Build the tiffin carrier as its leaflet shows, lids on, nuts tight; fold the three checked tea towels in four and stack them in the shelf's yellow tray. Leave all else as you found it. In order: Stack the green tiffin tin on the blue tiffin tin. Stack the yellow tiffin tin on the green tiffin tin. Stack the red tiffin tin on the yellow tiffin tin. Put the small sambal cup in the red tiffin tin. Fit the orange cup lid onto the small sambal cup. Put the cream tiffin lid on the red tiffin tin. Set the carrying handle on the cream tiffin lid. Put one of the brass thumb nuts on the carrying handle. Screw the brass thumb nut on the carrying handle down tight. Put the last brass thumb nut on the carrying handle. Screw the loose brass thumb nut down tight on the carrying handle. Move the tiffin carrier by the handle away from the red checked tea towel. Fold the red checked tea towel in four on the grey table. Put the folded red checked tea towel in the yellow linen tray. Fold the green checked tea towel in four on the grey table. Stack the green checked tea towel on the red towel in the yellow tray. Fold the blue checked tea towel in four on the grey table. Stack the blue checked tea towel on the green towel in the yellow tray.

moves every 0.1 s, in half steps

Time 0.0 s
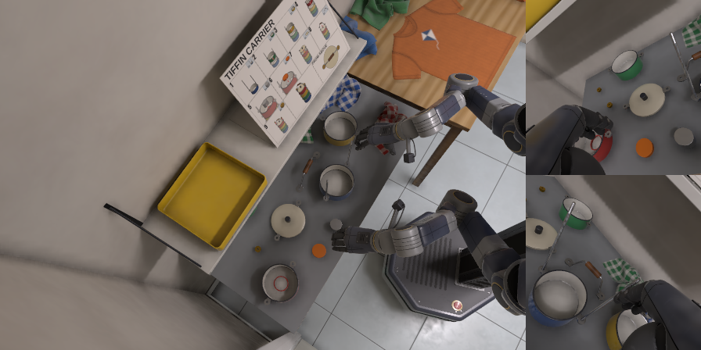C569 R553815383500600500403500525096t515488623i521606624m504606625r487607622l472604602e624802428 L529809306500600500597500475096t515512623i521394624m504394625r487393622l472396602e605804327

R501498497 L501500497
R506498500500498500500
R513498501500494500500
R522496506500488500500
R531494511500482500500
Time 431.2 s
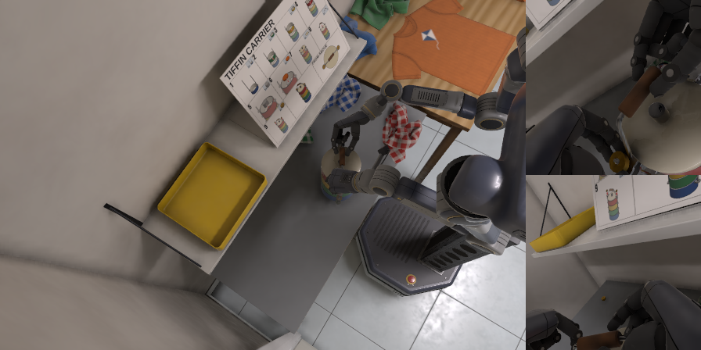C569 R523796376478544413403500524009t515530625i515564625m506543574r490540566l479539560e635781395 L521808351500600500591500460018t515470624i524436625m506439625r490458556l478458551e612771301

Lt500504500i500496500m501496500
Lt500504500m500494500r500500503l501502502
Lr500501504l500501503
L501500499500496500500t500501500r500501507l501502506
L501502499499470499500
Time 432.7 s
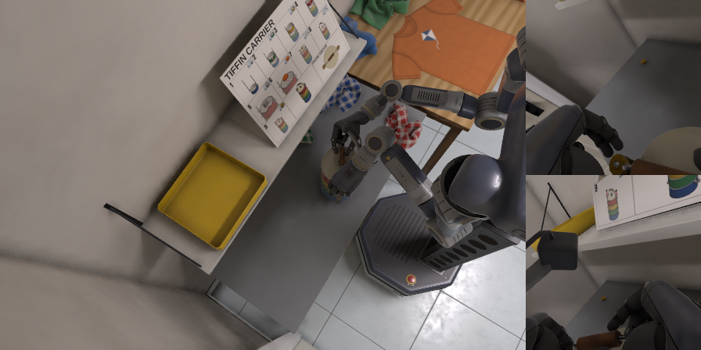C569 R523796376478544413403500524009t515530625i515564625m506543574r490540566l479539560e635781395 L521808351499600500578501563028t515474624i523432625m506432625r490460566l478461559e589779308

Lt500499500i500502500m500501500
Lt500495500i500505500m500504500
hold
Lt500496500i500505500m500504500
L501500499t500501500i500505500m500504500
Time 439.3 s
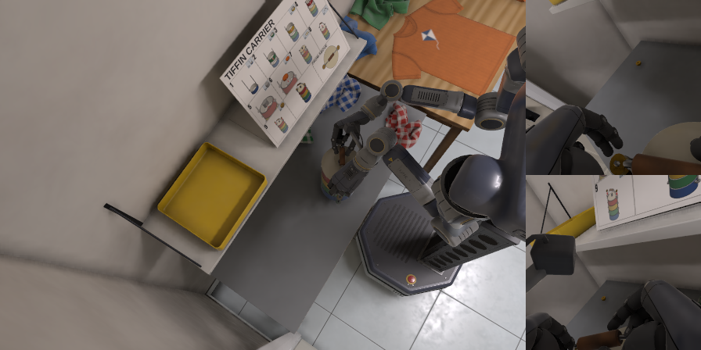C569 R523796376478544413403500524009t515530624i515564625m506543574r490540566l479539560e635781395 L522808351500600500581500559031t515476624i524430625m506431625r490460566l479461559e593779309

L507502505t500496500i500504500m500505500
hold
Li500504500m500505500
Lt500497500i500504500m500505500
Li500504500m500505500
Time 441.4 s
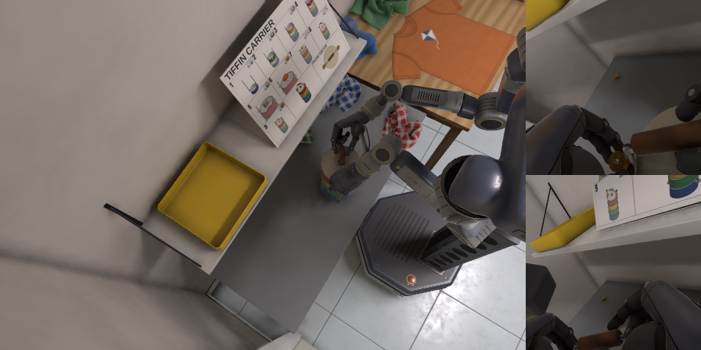C569 R523796376478544413403500524009t515530624i515564625m506543574r490540566l479539560e635781395 L522808351500600500594500535014t516468624i524438625m506441625r490459557l478459552e603775308

L504498502501532499500r500499499l500499499
L503498503501534501500
L503498503501530501500
Rt500502499
L504498502500506500500
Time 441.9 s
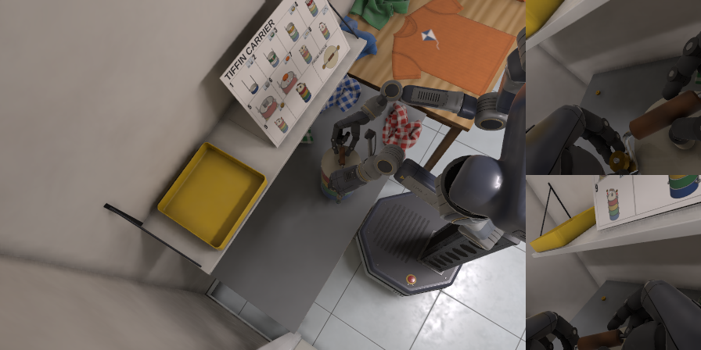C569 R523796375478544413403500524009t515530624i515564625m506543574r490540566l479539560e635781395 L522808351500600500599500511014t516468624i524438625m506442624r490458556l478458551e609773306

hold
Rt500502500
Rm499501501 L501498501500504500500
L501500501500518500500
L501498501500530500500t500473489m500510495r499499500
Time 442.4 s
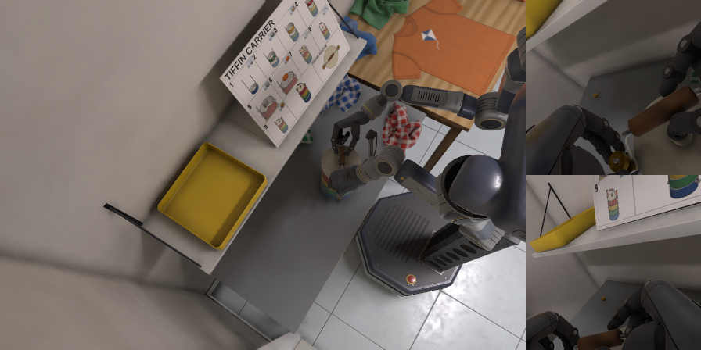C569 R523796376478544413403500524009t515530624i515564625m506544574r490540566l479539560e635781395 L522808351500600500600500504014t516468624i524438625m506442624r490458556l478458551e610772305

L504498502501534501500
L503498500501530501500
Rm500500501 L503498500500516500500
L501498501
Rt500502500
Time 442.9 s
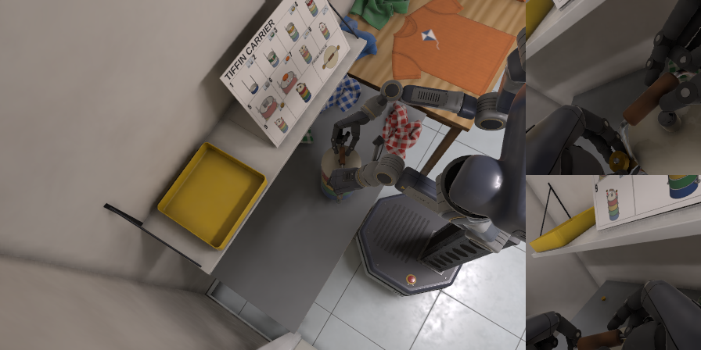C569 R523796376478544413403500524009t515530624i515564625m506544574r490540566l479539560e635781395 L522808351500600500599500485014t515468624i525438625m506441625r489457556l478458551e612771303

hold
Rm501500500 L503498500500506500500
L503498500501520499500
L503498500501530499500
Rt500502499 L503498500500534500500
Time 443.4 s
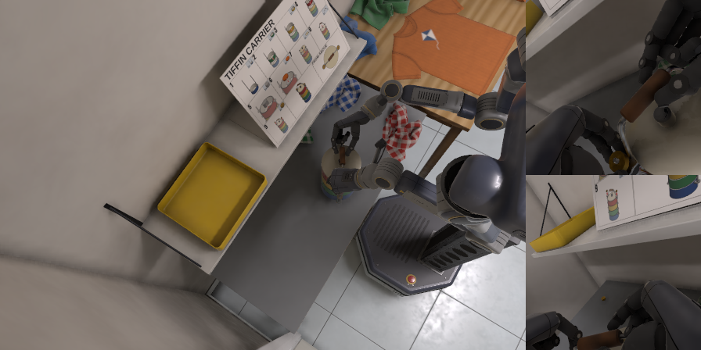C569 R523796376478544413403500524009t515530625i515564625m507544574r490540566l479539560e635781395 L522808351500600500596500472014t515468624i524438625m506441625r489457556l478458551e612771302

L503498500500530500500
L503498500500516500500
Rm499500501 Li497518493
hold
hold
Lt501482494i498512496m499507497
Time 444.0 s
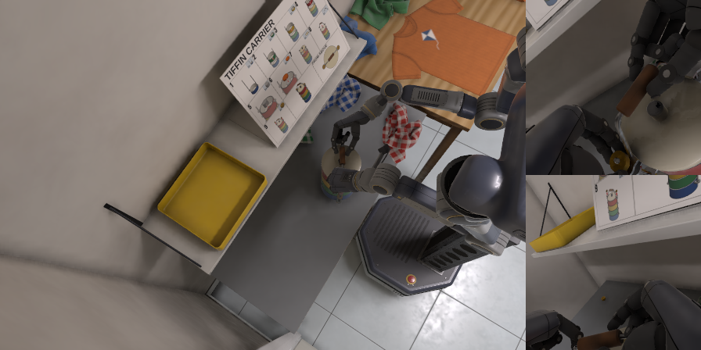C569 R523796376478544413403500524009t515529624i515564625m506544574r490540566l479539560e635781395 L522808351500600500592500460014t515468624i523437625m506441625r489457556l478458551e611771301

Lt500496499i500503499m500502499
Lt500501500i500499500m500499500
Lt500502500i500497500m501498500
Lt500503500i500496500m500497500
Rt500503499 L503500500t500505500i500495500m500493500r500500501l500500501
Rt500503500 Lt500505500m500491500r500502503l501502504
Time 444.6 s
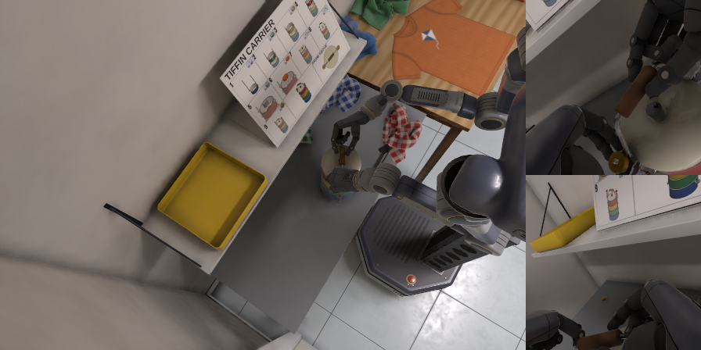C569 R523796376478544413403500524009t515530624i515564625m506544574r490540566l479539560e635781395 L522808352500600500591500460025t515473624i524432625m506435625r489457557l478458551e611771301

Li500498500m500493500r500501503l500501503
Lm500497500r500502506l500501504
Lr500500504
L501500499500492500500r500500504l502502504
L503500497500466500500r500500502l501502503
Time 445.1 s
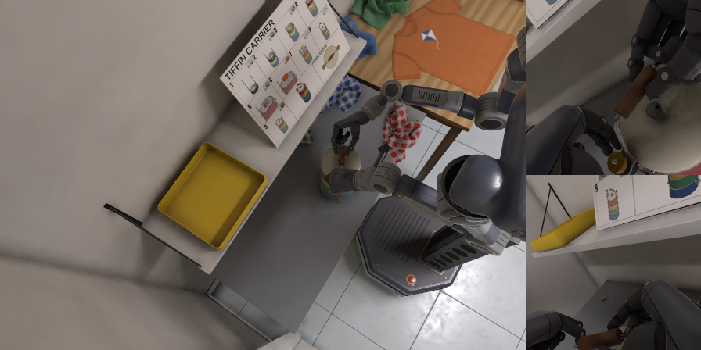C569 R523796376478544413403500524008t515531625i515564625m506544575r490540566l479539560e635781395 L522808352500600500594499465030t515476624i524431625m507430625r490459563l478461557e611771301

L503500497500440500500r500500502l501501503
Rt500501499 L503498500500430500500r500500502e493506528
L500498500500428500500
L500498500500428500500r500501501
L500498500500428500500
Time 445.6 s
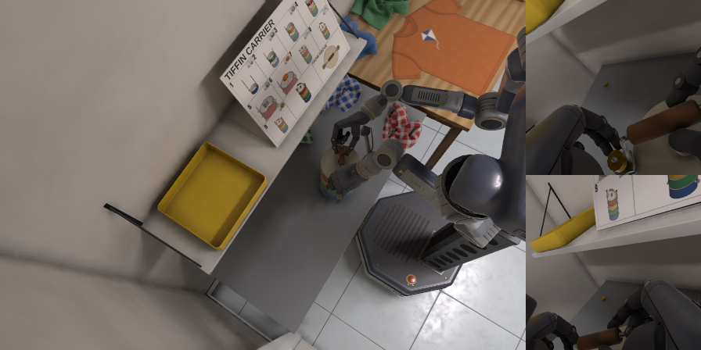C569 R523796376478544413403500524008t515531624i515564625m506544575r490540566l479539560e635781395 L522808352501600500595499530031t515476624i524431625m507430625r490459566l479461559e607774307

L500498500500428500500
Rt500499500 L500500497500438500500
L502500496500466500500
L503500497500490500500
hold
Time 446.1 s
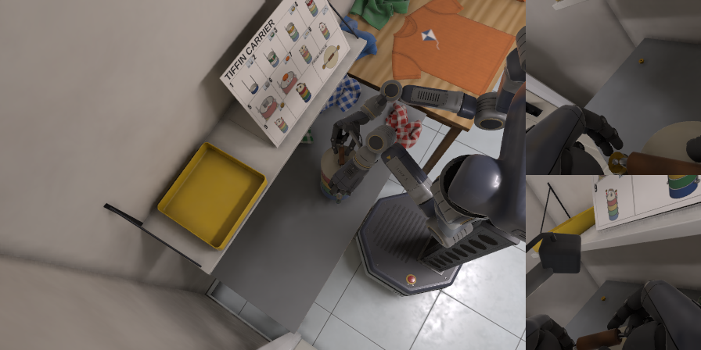C569 R523796376478544413403500524009t515530624i515564625m506544575r490540566l479539560e635781395 L522808352500600500579500562031t515476624i524431625m507430625r490460566l479461559e590779309

hold
Li500501500
Rm500499500 Lt501497500i500502500m500501500
L504500499t501487497i499507498m500506498r500500498l500499498
Lt500497501i500505500m500504501r500500501l500500501
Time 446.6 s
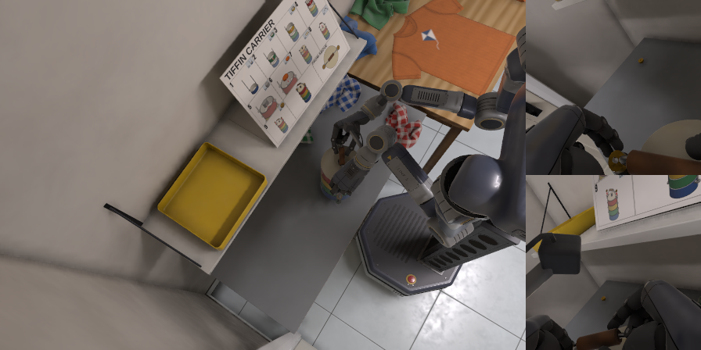C569 R523796376478544413403500524008t515530624i515564625m506543575r490540566l479539560e635781395 L522808352500600500579500562021t516469623i523434625m507434624r490460565l478461558e590779309

Rm500500499 Lt500499501i500504500m500504501r500500501
L501498499t500506501i501498500m500503501
Li500497500m500505500
Lt500503500m500506500l501500500
Lt500490498i499505499m500504498r500500499l501500499
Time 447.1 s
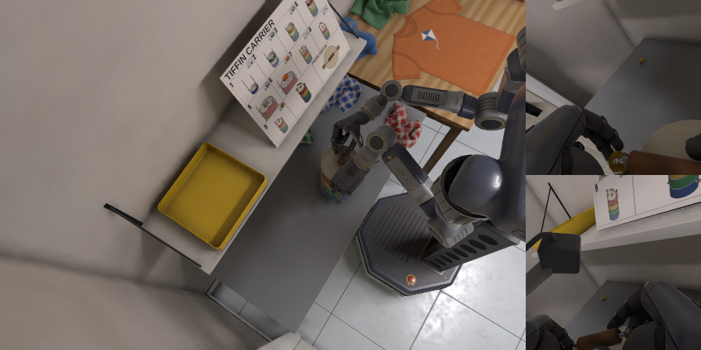C569 R523796375478544413403500524008t515530624i515564625m506543574r490540566l479539560e635781395 L522808351500600500579500562025t515474624i524432625m507438626r490460566l479461560e590779309

Rm500501501 Lt502474493i499513497m499510495r500500497l501500497
Lt504463485i498519494m499516491
Lt503474489i498513496m499514493r500500497l501500497
Lt503477491r500500497l501499497
Lt504475489i497515495m499515493
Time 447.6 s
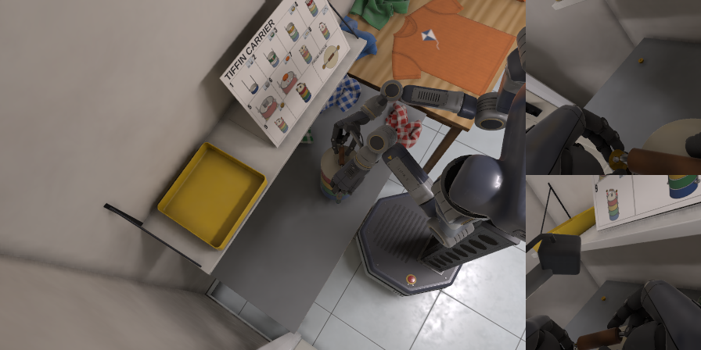C569 R523796376478544413403500524009t515530624i515564625m506544574r490540566l479539560e635781395 L522808352500600500579500561014t514466623i523436625m506439625r490460562l479461555e590779309

L501498499500504500500r500500497l500500498
L503498500500520500500t505474489r500500497l500500498
L503498500500536500500l500500498
L504498499500544500500t505472488i498516494m499515493r500499497l500499498
L504500499500542500500t504469485i498518493m499516492
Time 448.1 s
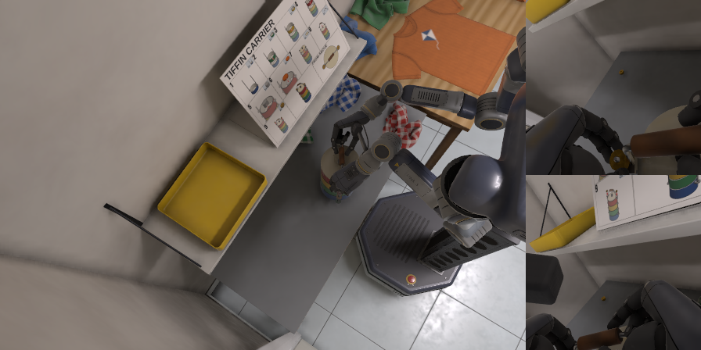C569 R523796376478544413403500524009t515530624i515564625m506544574r490540566l479539560e635781395 L522808351500600500592500539014t517467623i523436625m506441624r490460558l479460552e600776308

Rm500499500 L503498500500528500500t503467484i498520492l500499499
L501498501t501467484r500499499l500499499
Lm498514493
hold
Rm500500501 L504498502501504501500r500499499l500499499
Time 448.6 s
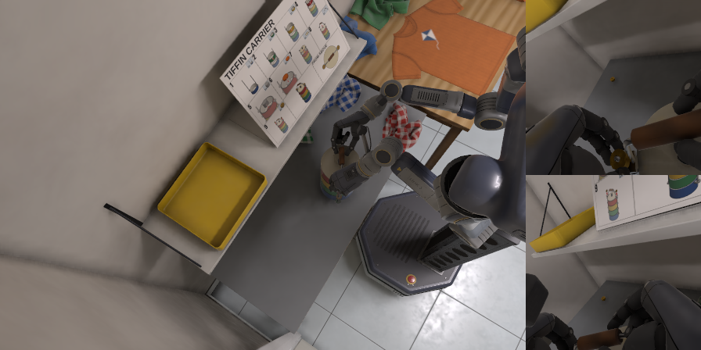C569 R523796376478544413403500524008t515530624i515564625m506543574r490540566l479539560e635781395 L522808351500600500595500531010t518465623i524435625m505445623r490458557l478459551e604775307

L504498502501520501500
L503498503500538500500t500470485i496524491m501505498r500499499
L503500503501546499500
Rm499501501 L503498503501544499500i496525490m501502499
L504498504500528500500t500469484i497529489m500504499
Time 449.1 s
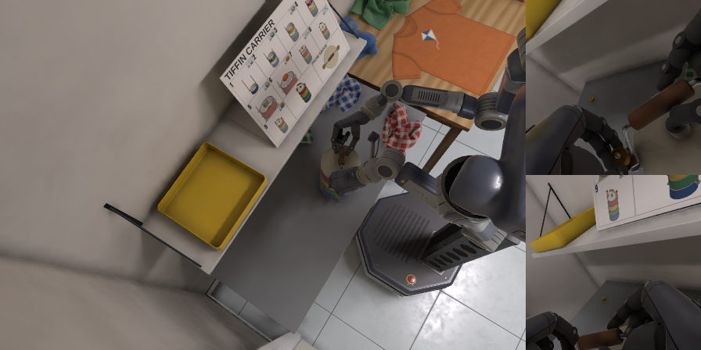C569 R523796376478544413403500524009t515530624i515564625m506543574r490540566l479539560e635781395 L522808351500600500600500499008t517463622i522433626m506448621r490458556l478458550e610772305

hold
hold
L504500504501520499500
L504500504501540499500
Rm500500502 L505500503501548499500t499468484i503530488m501501500
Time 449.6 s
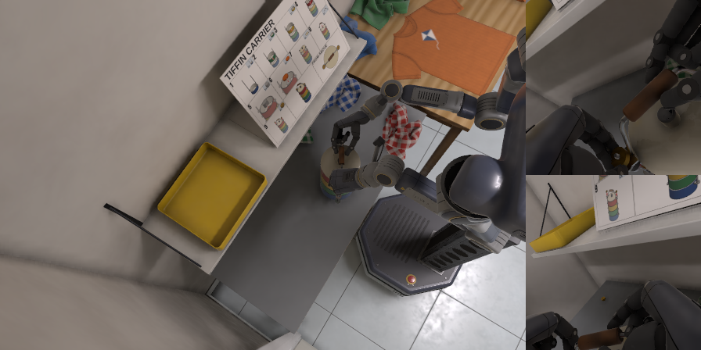C569 R523796376478544413403500524009t515530624i515564625m506544574r490540566l479539560e635781395 L522808351500600500598500479007t517463623i517433626m505450622r490458556l478458550e612771303

L504500504500544500500
L505498506500528500500
Lt499469484m500503499
Rm500500502
hold
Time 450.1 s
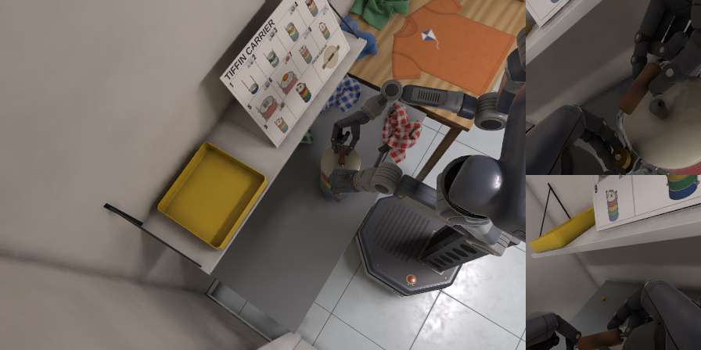C569 R523796376478544413403500524009t515530624i515564625m506544574r490540566l479539560e635781395 L522808351500600499593500463008t513463623i522434626m506448623r490458556l478458550e612771301

Rm501500502 Lt501476489i499522492m500503499
Lt500491497i500508498m500501499
Lt500501500i499499500m500499500
Lt500502500i498498500m500498500
Rt500500501 Lt500503500i499497500m500496501
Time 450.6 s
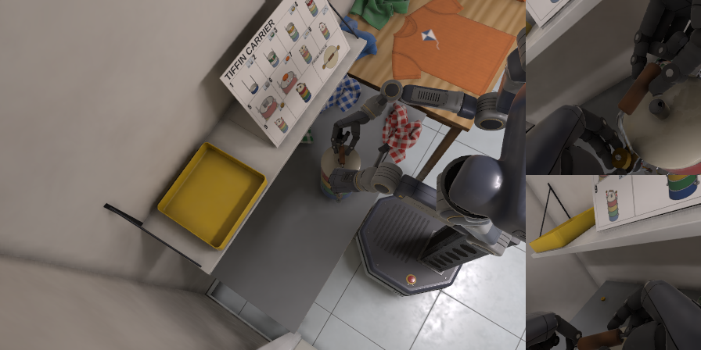C569 R523796376478544413403500524009t515530624i515564625m507543574r490540566l479539560e635781395 L522808351500600499593500463012t514466623i522432626m505447622r490458556l478458550e612771301

Lt500503500i499496500m500495501
Lt500511501i500491500m501482502r500500503l501502503
Rm499500501 Lt501510501i501495499m501478502r500501504l500501503
Li501500499m502478502r500502507l501502506
Rm499500501 Li501504500m501491501r500501504l500501503
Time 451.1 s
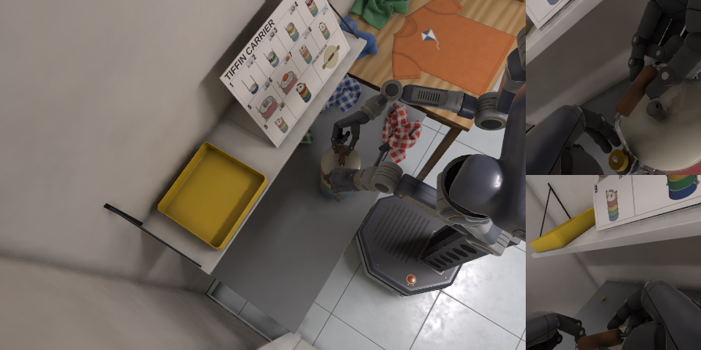C569 R523796376478544413403500524009t515529625i515564625m506543574r490540566l479539560e635781395 L523808352500600500593500463037t515477624i523426625m507424625r490459561l478460555e612771301

Li501503500m500501500r500500504l501502503
Lm499505500r500500502l501501503
hold
Lr500500502l500500502
Lm500501500
Lr500500502l500500501
Lr500501501
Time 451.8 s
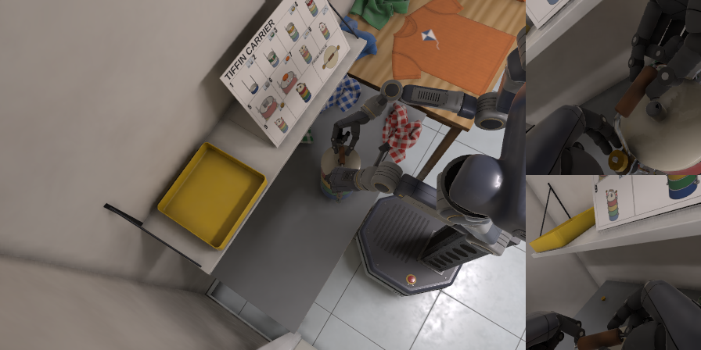C569 R523796376478544413403500524009t515530625i515564625m506543574r490540566l479539560e635781395 L523808352500600500593500463034t515478624i524429625m506428625r490459566l479461559e612771301

hold
hold
L500500497
L500502497
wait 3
Rt500495499i500506500
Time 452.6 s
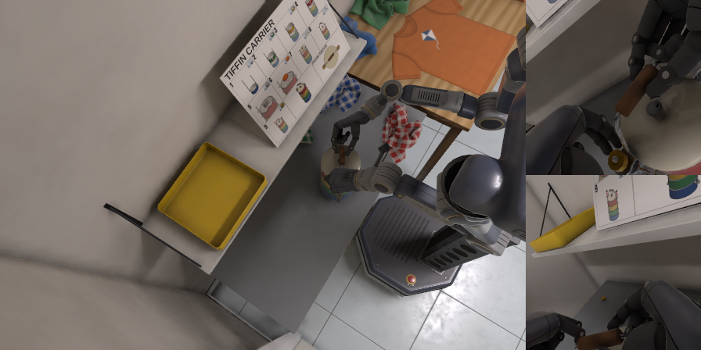C569 R523796376478544413403500524009t515529625i515564625m506543575r490540566l479539560e635781395 L522808351500600500593500463034t515478624i524429625m506428625r490460566l479461559e612771301

hold
Rm500500501
Rt500498500m501500500
Rm501500500
Rm500501500
Rm499500500
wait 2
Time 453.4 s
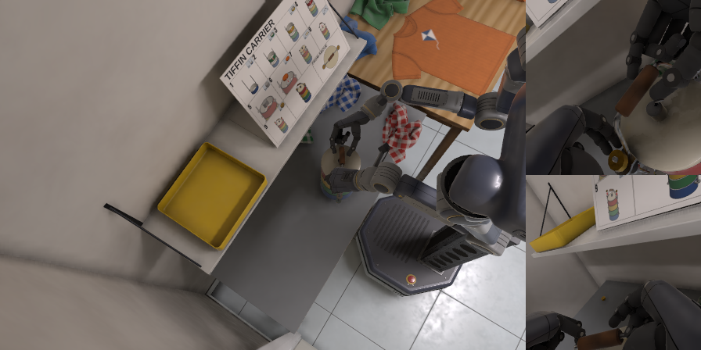C569 R523796376478544413403500524017t515524624i515570625m506543574r490540566l479539560e635781395 L522808351500600500593500463034t515478624i524429625m506428625r490460566l479461559e612771301

R505494509t501499500m500500501 L501492499t500501500
R507488523t501498500i500502500 L503484497i500499500m500499500
R509480534t500498500 L503480497
R513476542501500501500t500497500i500502500 L503478500t501502500i500498500m500498500
R520476546507496502500t500498500 L503478500
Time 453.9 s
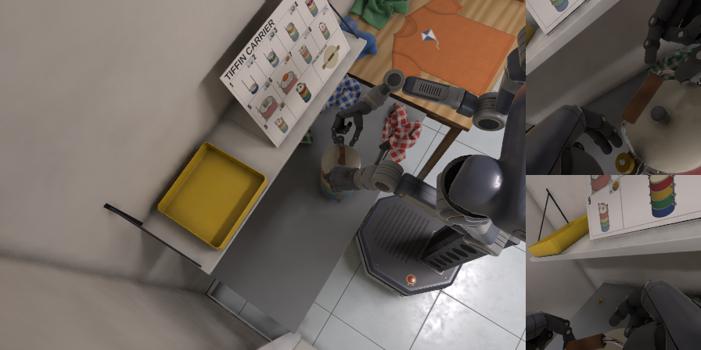C569 R526792384478545413403499524021t515522624i515572625m506544575r490540566l479539560e634781395 L522803351500600500593500463037t515479624i524427625m506427625r490460566l479461559e611772301

R523476547511492503500i500501500 L503478497t500502500i500498500
R526480538518488505500 L496476493
R530484530525484507500t500499500i500501500 L489476485500498500500
R530488524528482507500 L482482474500492500500
R530488524528482507500t500499500i500501500 L475490463501490499500m500499500
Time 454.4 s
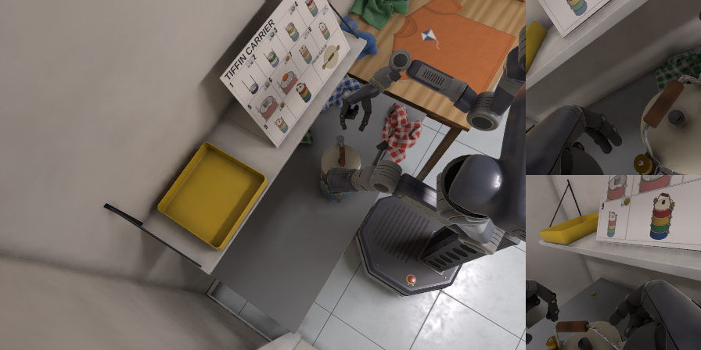C569 R533788394486561422401490510023t515521624i516573625m506544575r490540566l479539560e631781395 L519798347500600500594500466040t515480624i524426625m506426625r490460566l479461559e608773302

R530488524528482507500 L467494457501488501500
R530488524528482507500t500499500i499501500 L463496453500488500500
R530490524528482507500 L463498450500488500500
R529490523528482507500 L463496450500486500500t500501500i500499500
R526492523528482507500 L460496453500486500500
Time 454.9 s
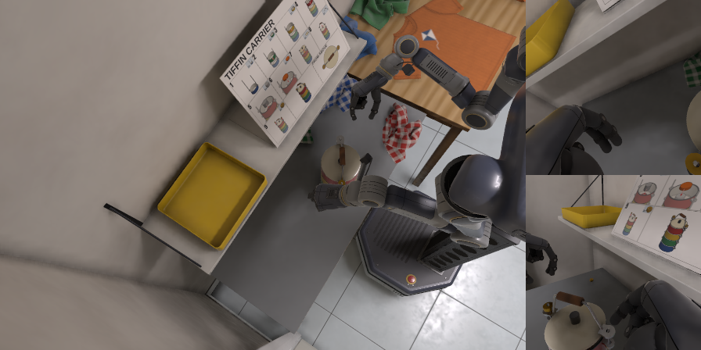C569 R541786401493579439402484490024t515520624i515574625m506544575r490540566l479539560e628780396 L508797335500600500597500478041t515481624i524425625m506425625r490460566l479461559e603776306

R523492525528482507500 L459498454500486500500
R520494525527482506500 L455498459500488500500
R518496526527482506500 L452498462500488500500
R517498528528484507500 L449500465500488500500
R518498526528484507500 L448502469499488501500
